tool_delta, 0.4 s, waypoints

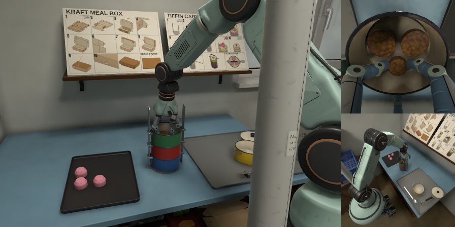R -15 408 842, -6 99 16, -97 -9 20, 62, tips 0 -27 146, 23 12 147, -56 32 147. Base. Camera 545, 1 37 93, 100 -3 0

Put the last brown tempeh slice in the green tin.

R501500500499500499510t500492499i506503500m500500500 B500500500
